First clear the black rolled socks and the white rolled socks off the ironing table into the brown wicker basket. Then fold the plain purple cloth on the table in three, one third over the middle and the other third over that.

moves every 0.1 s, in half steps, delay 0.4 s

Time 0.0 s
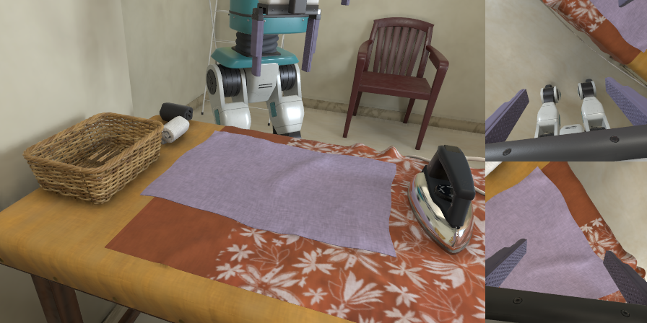C529 R526553455500600500590500543128e459497485 L560519511500600500410500457128e623461550

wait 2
R500502503501504502500
R496508505501508502500
R494512509501514504500
R491516511502520506500e502498499
R489518515501524509500e503492498
R487522519502528510500e506498498
R485526523502534513500e504500499
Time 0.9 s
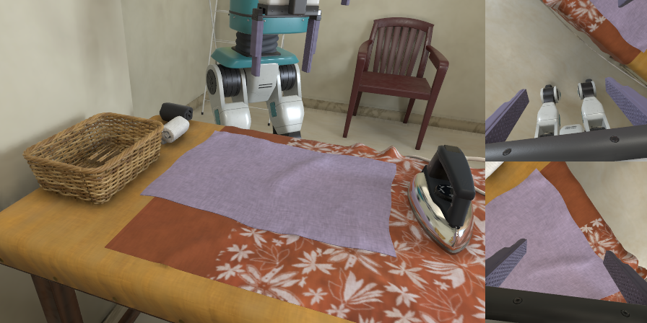C529 R526554455499600501591500541128e459497485 L560519511500600500410500457128e623461550

R480530524500540514500e506500498
R477530526499542516500e506500498
R474530528498546518500e506498498
R470532531495550521500e506496498
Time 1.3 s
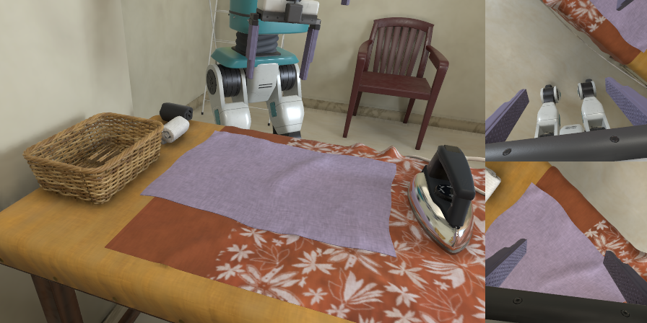C529 R524558459493600502597506523128e459497485 L560519511500600500410500457128e623460550

R466534531493552522500e506498498
R460534533492552523500e506498498
R457532533488554525500e504500499
R455528534485556528500e504500499
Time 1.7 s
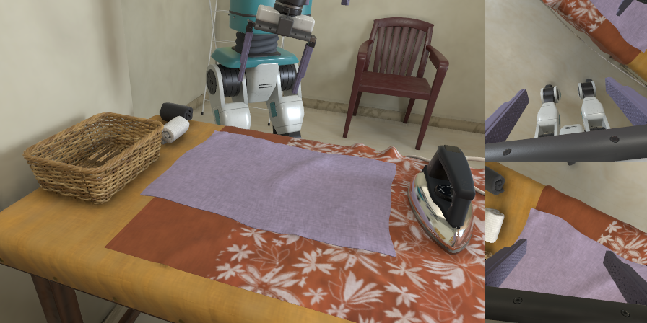C529 R519565465482598506598519491128e460497485 L560519511500600500410500457128e623461550

R454528535482556527500e506498498
R451526532481554528500e506498498
R451524532478554528500e506496498
R449520531476552529500e500498500
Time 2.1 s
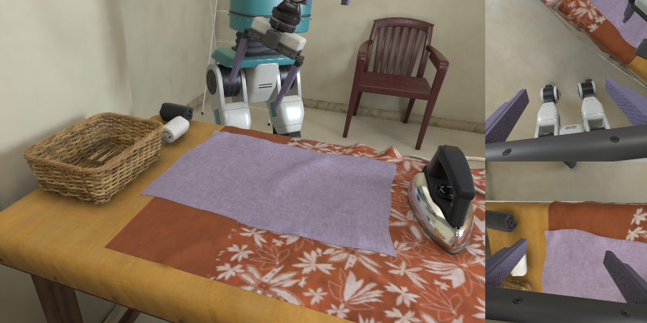C529 R510572472467594510581533451128e461496484 L560519511500600500410500457128e623460550

R449516529474548528500e504500499
R449514529474544528500e504500499
R451512527472542527500e506496498
R453508523471540525500e502496499
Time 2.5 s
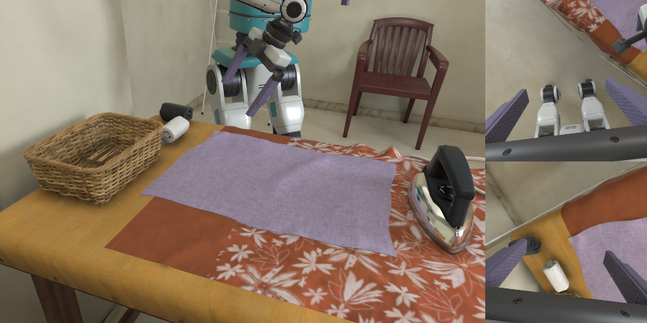C529 R499578479452587513545537419128e462496484 L560519511500600500410500457128e623461550

R456506521473536524500e500500500
R459504519475530523500e504500499
R464504518476526522500e504500499
R469502515478522518500e500500500
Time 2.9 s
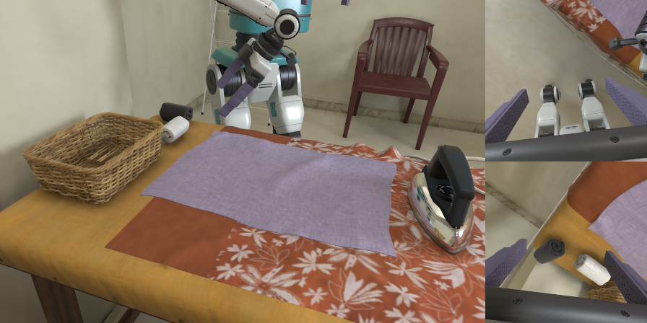C529 R488581486439578515506524403128e462495484 L560519511500600500410500457128e623461550

R472500512483518514500e500500500
R477500509486516512500e500500500
R483500507489512508500e500500500
R491500504492506506500e500500500
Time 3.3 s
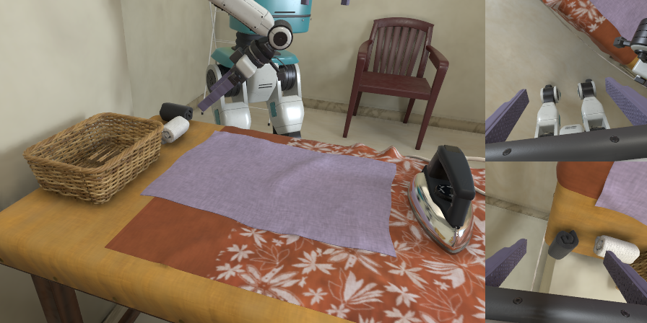C529 R479582490430569516479502402128e463495484 L560519511500600500410500457128e623460550

R496498501495502503500e500500500
R498500501e500500500
Re500500500
R500500500
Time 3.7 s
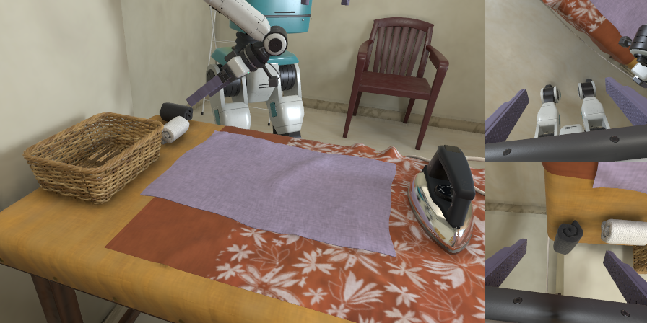C529 R473583492426564517468488406128e463495484 L560519511500600500410500457128e623461550

hold
R493506500500500500462
R473522504
R458536510
R454540511
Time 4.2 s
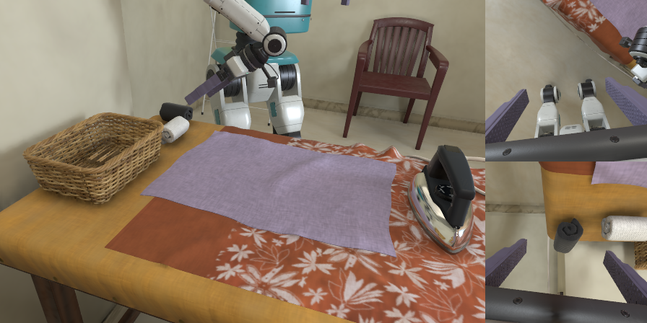C529 R473583493425564517467486407128e463495484 L560519511500600500410500457128e623460550

R453538509
R453540509502502499500
R457538508
R464530508
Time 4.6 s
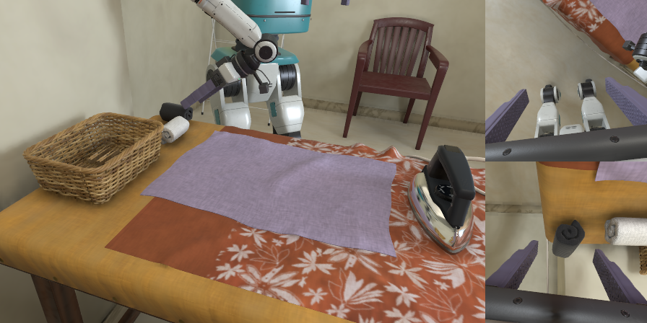C529 R466588494425564517467486407090e460497485 L560519511500600500410500457128e623460550

R475520506
R488510504
R497502500
hold
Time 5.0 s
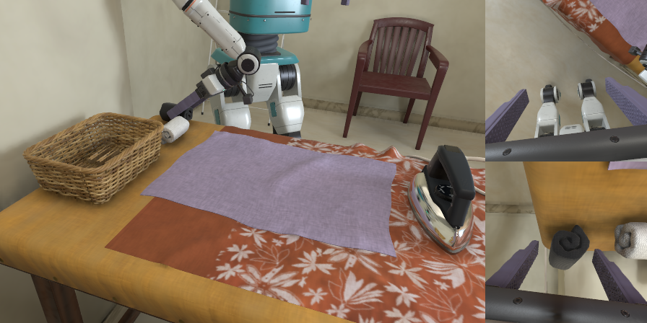C529 R456596496425564518466487407090e454501487 L560519511500600500410500457128e623460550

R502500499500500500460
R500500500500500500460
R500500500500500500460
hold
R500500500500500500460
R500500500500500500490
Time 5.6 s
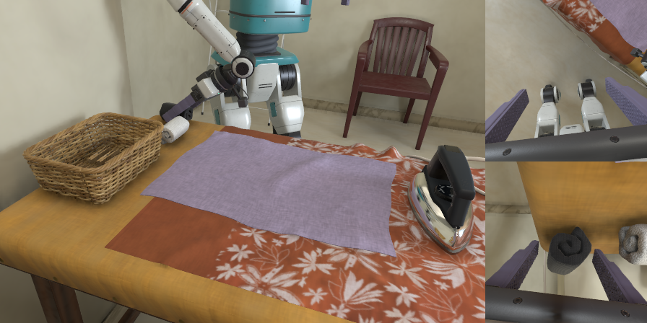C529 R454598496425564518466487407090e452502488 L560519511500600500410500457128e623460550

R500500500500500500490
R500500500500500500490
R500500500500500500483
hold
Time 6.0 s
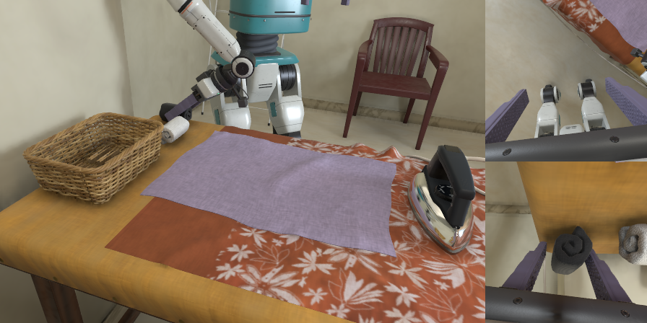C529 R454598496425564518466487407061e452502488 L560519511500600500410500457128e623460550

hold
hold
hold
hold
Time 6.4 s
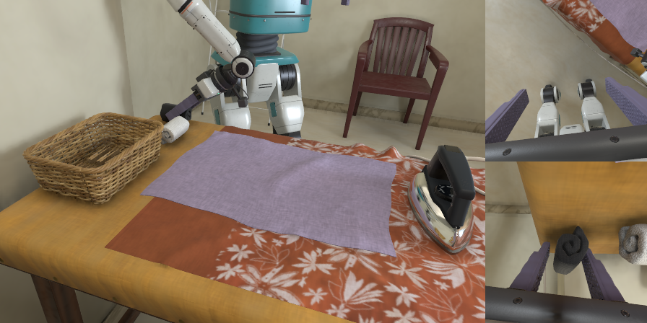C529 R454598496425564518466487407051e452502488 L560519511500600500410500457128e623460550

R514458495500498497500
R526416492500498497495
R532400490502498496500e488442496
R527404483502498496500
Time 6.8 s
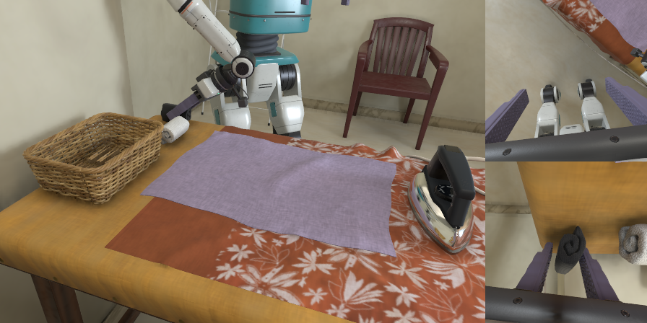C529 R454598496425564518466487407044e452502488 L560519511500600500410500457128e623460550

R509428457502498496500
R488454430504496495500
R475476412504496495500
R466490404503496493500
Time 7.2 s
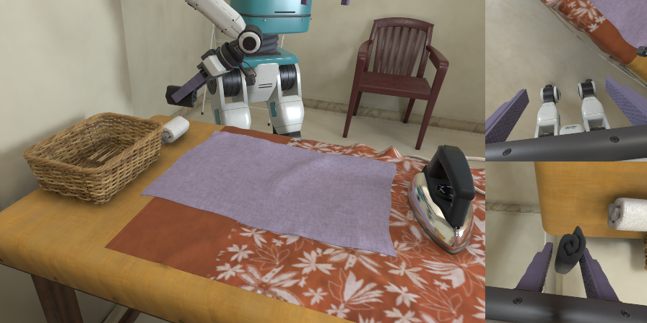C529 R459581494427566517468488406044e449493487 L560519511500600500410500457128e623460550

R461494403503496493500
R456494406501494494500
R454496407500494493500
R454496407500494493500
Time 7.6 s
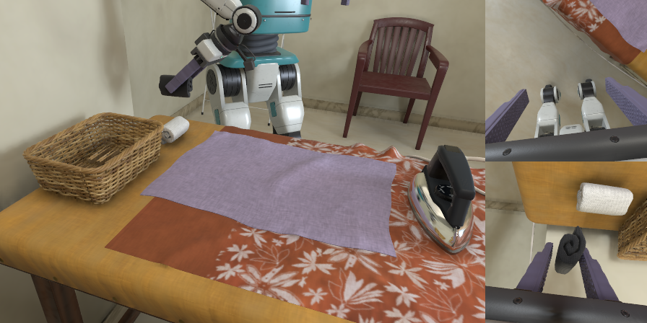C529 R457572481429569517469492405044e445486489 L560519511500600500410500457128e623460550

R454496407501494494500
R454498407501494494500
R454500407500496493500
R456508413500494493500
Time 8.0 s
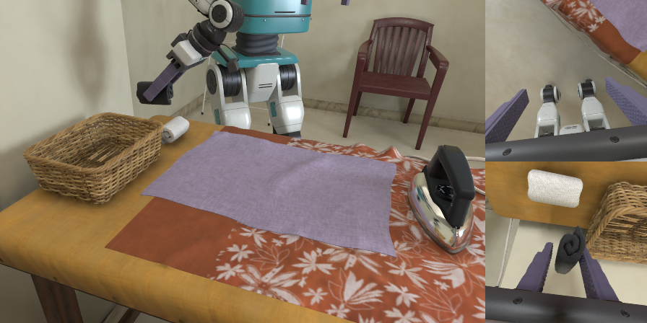C529 R447571457433573517472496404044e443485490 L560519511500600500410500457128e623460550

R462538443
R474568474
R483582493500498500500
R487582502
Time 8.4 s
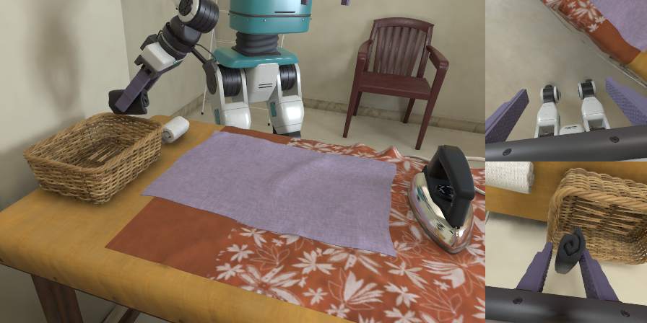C529 R436570437437576517474499404044e447487488 L560519511500600500410500457128e623460550

R491562504
R494538502497500500530
R497518500
hold
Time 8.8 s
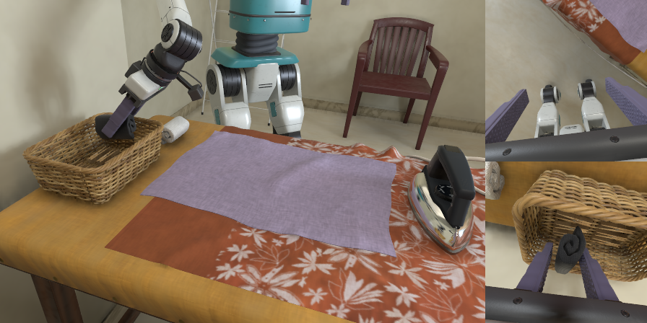C529 R431585432438576516475500403044e456497486 L560519511500600500410500457128e623460550

hold
hold
hold
hold
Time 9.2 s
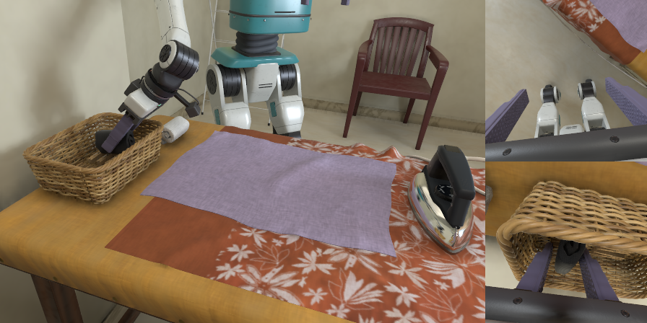C529 R429592432438577515475499403046e459504486 L560519511500600500410500457128e623460550

hold
hold
R519456496
R540416494500500500540
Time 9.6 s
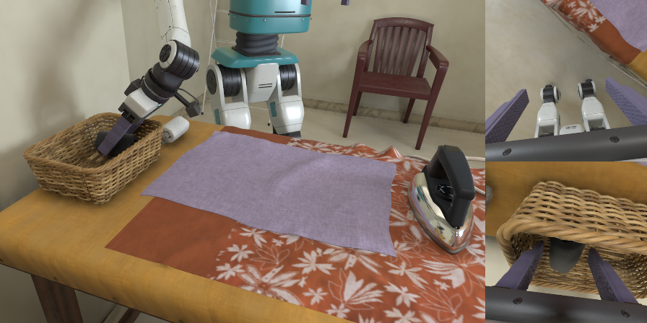C529 R429592432438577515475499403074e459503486 L560519511500600500410500457128e623460550

R562418508e488436494
R577444526500504497500
R587476544501506494500
R589500557501508494500
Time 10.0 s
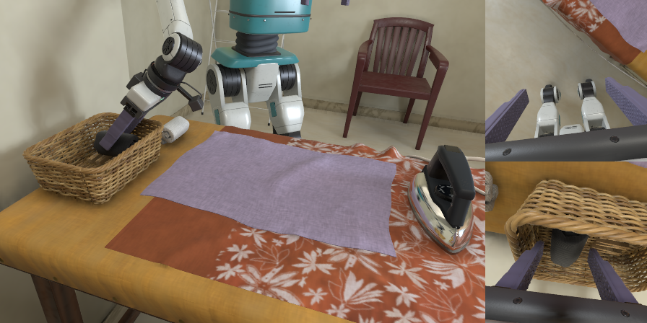C529 R431589432438577515475499403074e457501486 L560519511500600500410500457128e623460550

R587512568499510496500
R583514576499510496500
R572514584500508493500
R560514582500508493500
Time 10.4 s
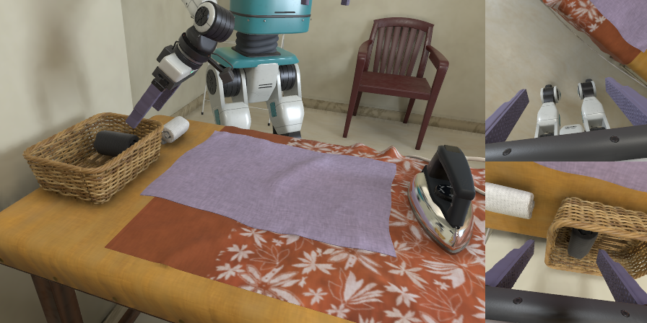C529 R450576439440579516473499404113e455490485 L560519511500600500410500457128e623461550

R537510552501506494500
hold
R501502502502502499500
hold
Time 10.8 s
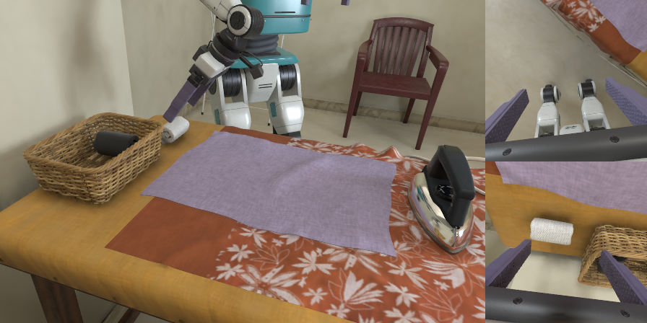C529 R465578454444581518468499405114e454489485 L560519511500600500410500457128e623461550

R498504501
R486522505
R473540510
R466548511e489512505
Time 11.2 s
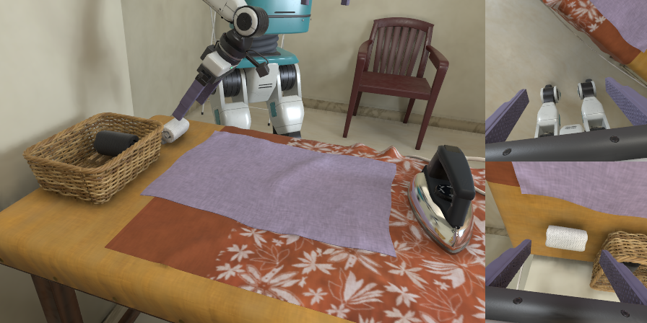C529 R470580460446582520465500406114e453489486 L560519511500600500410500457128e623461550

R466550511
R466550511
R469548512499502498500
R474540508
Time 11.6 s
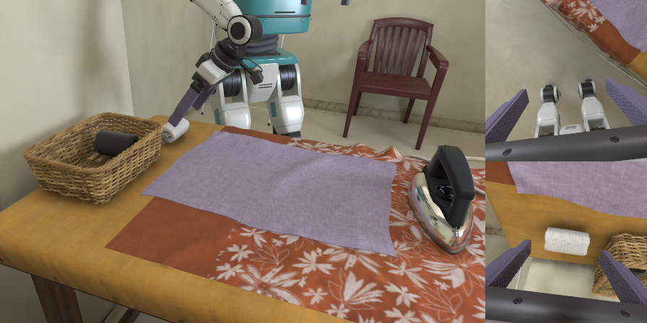C529 R466586462446582520465500406114e451491486 L560519511500600500410500457128e623461550

R480530507500500500500
R489516505
hold
hold
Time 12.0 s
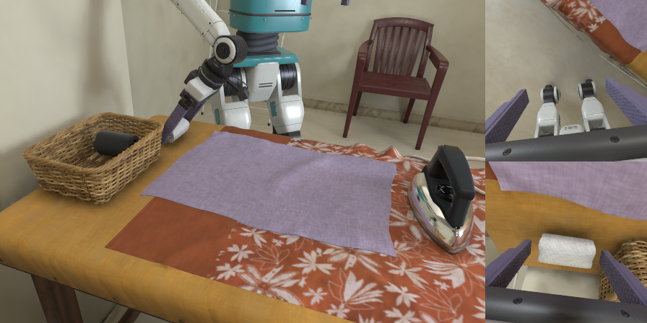C529 R459596464446582521464500407114e449495488 L560519511500600500410500457128e624460550

R500498500500500500460
R500500500500500500460
R500500500500500500460
R500500500500500500460
R502500499500500500480
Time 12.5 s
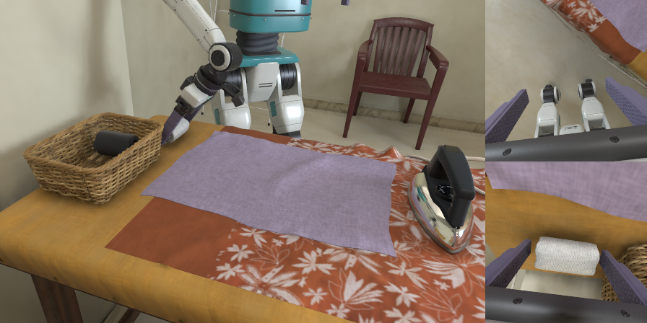C529 R457599465446582521465500406114e448496488 L560519511500600500410500457128e624460550

hold
R500500500
hold
hold
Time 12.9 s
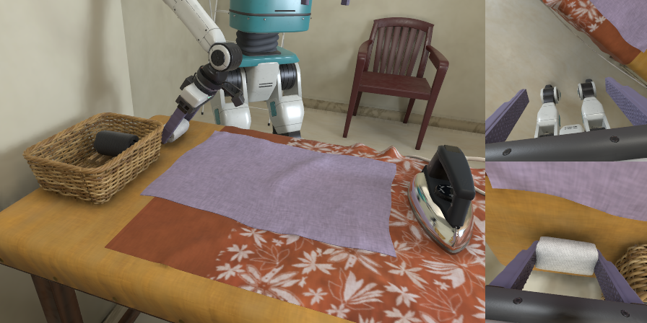C529 R457599465446582521465500407079e448496488 L560519511500600500410500457128e624460550

R509454496500492497500
R517408490500484497500
R521390488499482498500
R516396484500480497500
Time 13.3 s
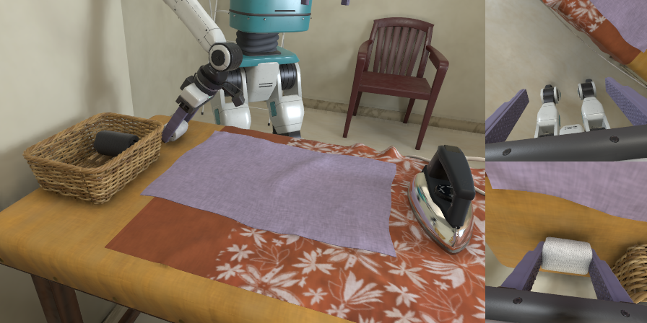C529 R457599465446582521465500406066e448496488 L560519511500600500410500457128e624460550

R497424453502474496500
R475456422502470496500
R460482406500468497500
R453494399499466496500
